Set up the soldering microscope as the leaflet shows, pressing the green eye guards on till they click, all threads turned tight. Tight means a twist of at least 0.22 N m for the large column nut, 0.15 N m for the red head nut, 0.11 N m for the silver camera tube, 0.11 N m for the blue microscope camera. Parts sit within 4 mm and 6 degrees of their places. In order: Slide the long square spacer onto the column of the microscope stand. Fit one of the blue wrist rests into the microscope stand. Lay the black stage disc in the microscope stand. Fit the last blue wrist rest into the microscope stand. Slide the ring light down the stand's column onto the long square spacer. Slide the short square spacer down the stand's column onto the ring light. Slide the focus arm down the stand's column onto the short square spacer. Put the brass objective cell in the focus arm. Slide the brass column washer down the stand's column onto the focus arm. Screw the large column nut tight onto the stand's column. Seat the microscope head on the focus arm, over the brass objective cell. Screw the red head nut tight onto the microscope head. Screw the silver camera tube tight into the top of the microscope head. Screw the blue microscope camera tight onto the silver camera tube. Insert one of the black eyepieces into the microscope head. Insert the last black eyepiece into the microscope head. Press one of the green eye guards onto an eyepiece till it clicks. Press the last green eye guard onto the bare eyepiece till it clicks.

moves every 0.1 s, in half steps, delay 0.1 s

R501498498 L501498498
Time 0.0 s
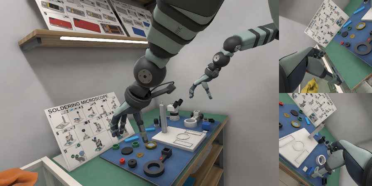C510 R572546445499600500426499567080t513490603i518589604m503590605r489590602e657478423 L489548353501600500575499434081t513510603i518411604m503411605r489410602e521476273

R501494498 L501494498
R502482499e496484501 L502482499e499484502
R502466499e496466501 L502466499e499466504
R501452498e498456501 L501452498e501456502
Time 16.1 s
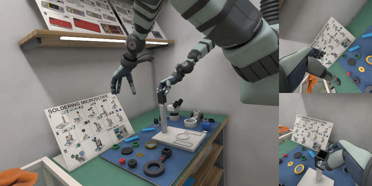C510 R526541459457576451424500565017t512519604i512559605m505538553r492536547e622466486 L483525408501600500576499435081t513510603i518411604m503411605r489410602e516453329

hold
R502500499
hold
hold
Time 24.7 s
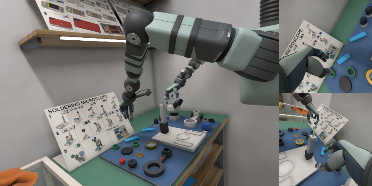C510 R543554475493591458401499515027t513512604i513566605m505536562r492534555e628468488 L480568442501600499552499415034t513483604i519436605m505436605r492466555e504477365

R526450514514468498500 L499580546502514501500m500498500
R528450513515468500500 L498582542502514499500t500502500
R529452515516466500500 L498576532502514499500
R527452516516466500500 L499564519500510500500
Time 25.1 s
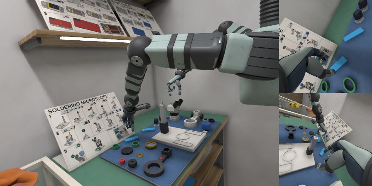C510 R549544479502595469400499490027t513512604i513566605m505536562r492534555e632460485 L479586451501600500543499410039t513487604i520435605m505434605r491466556e505492376

R528452513515466502500 L500544508
R528452513516468504500 L502518499
R529452515516468504500 L501500498502500501500
R529452515516466504500
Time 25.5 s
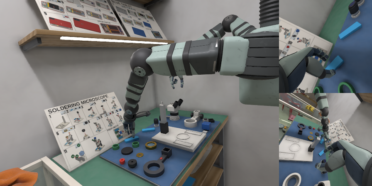C510 R555534483506598481406499466027t513512604i513566605m505536562r492534555e636454481 L479592452501600500541499409040t513487604i520435605m505434605r491466556e505497378

R529452517514466507500
R530454519512468507500
R532456521512468507500
R533458523513468509500
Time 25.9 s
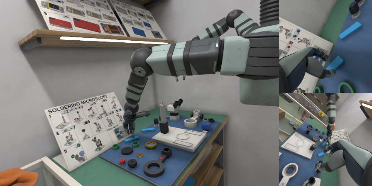C510 R562523489503600494419499441027t513512604i513566605m505536562r492534555e640450477 L479592452501600500541500409040t513487604i520435605m505434605r491466556e505497378

R530464521513472509500
R528470522508478506500
R521478515505486503500
R508490508
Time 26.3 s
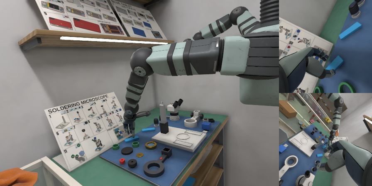C510 R567518494500600500428500431027t513512604i513566605m505536562r492534555e643448475 L479591452501600500541500409040t513487604i520435605m505434605r491466556e505497378

hold
hold
R501498496
hold
hold
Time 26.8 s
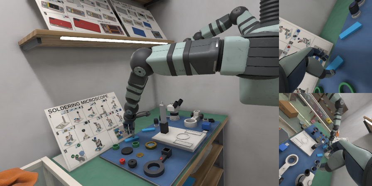C510 R567517494500600500428500430027t513512604i513566605m505536562r492534555e643448475 L479592452501600500541500409040t513487604i520435605m505434605r491466556e505497378

R500498494 L503498495
hold
L501498496
hold
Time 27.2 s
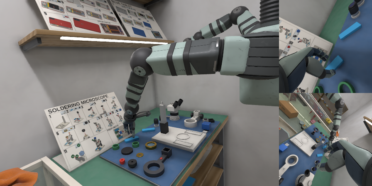C510 R567517494500600500428500430027t513512604i513566605m505536562r492534555e643448475 L479591452501600500541500409040t513487604i520435605m505434605r491466556e505497378

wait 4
L499512498
L498526499
L499530498498500501500
L499522498
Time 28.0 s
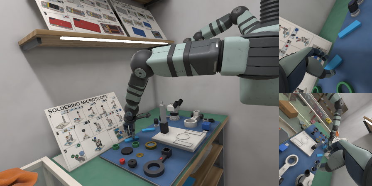C510 R567517493500600500428500430027t513512604i513566605m505536562r492534555e643448475 L479595452501600500541499409040t513487604i520435605m505434605r491466556e506500379

L501512496
hold
R503498495
hold
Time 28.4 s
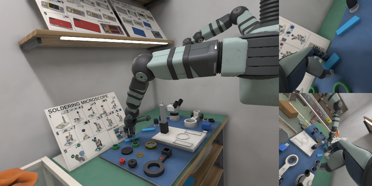C510 R567517493500600500428500430027t513512604i513566605m505536562r492534555e643448475 L479598452500600499541499409040t513487604i520435605m505434605r491466556e506501379

Lt500498500i500501500m500502500
Lt500495500i500504500m500505500
Lt500495500
Lt500495500i500504500m500505500
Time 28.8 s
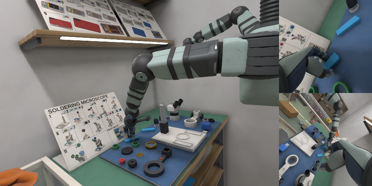C510 R567517493500600500428500430027t513512604i513566605m505536562r492534555e643448475 L479598452500600499541499409032t513483605i519438605m505439605r491466556e506501379

Lt500496500i500504500m500505500
Lt500496500i500504500m500505500
Lt500496500i500504500m500505500
Lt500501500i500504500m500499500
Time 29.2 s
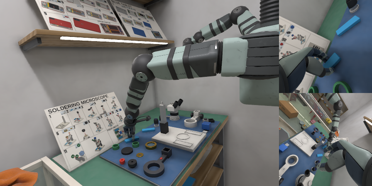C510 R567517493500600500428500430027t513512604i513566605m505536562r492534555e643448475 L479598452500600499541499409026t513481605i520442605m505443606r491466556e506501379

Lt500496499i500501500m500502499
Lt501487497i500504499m500506498r500500498
Lt502479494i499507498m499510497
Lt502478493i499509497m499510496r500500497
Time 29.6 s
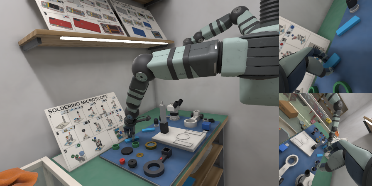C510 R567517493500600500428500430027t513512604i513566605m505536562r492534555e643448475 L479598452500600499541499409023t513479604i520443605m505443605r491466554e506501379

L501496498t502478493i499510497m499511496
L501486498i499511497r500500498
L501474498501502502500r500500498
L509460494502508501500t501479493r500500498
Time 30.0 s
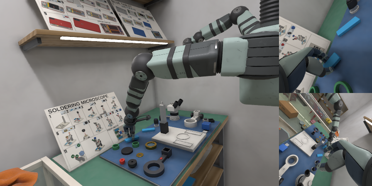C510 R567517493500600500428500430027t513512604i513566605m505536562r492534555e643448475 L479595452500600499540499408023t513479604i520443605m505444605r491466551e506499379

L520452489500514500500
L540456479500524500500i499510497r500499498e488464470
L560468470500532500500e487468466
Re500508508 L567480464500534500500e492470471
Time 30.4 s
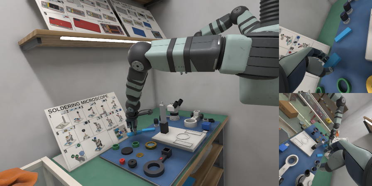C510 R567517493500600500428500431027t513512604i513566605m505536562r492534555e643448475 L489586447500600500521500402023t513479604i520443605m505444605r491465549e503491372

L570486465499534498500m500511496r500499498
L571492465499536498500
L573492464500536500500
L573494463500536500500
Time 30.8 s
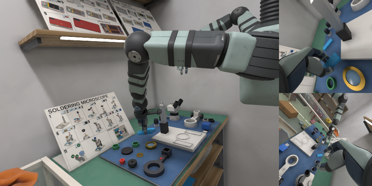C510 R567517493500600500428500430027t513512604i513566605m505536562r492534555e643449476 L502585441500600499498499400023t513479604i520443605m505443605r491465547e503485368

L573494464500534500500
L571494465500534500500
L571494465499536498500
L571496465499536498500
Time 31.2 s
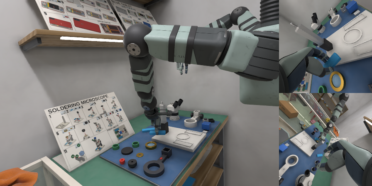C510 R567517493500600500428500430027t513512604i513566605m505536562r492534555e643449476 L518583434500600500472500404023t513479604i520443605m505443605r491465547e503481366

L573496464500536500500e502494499
L573498464500536500500e500498500
L571502465500534500500e502502508
L564512469500532500500e505506517
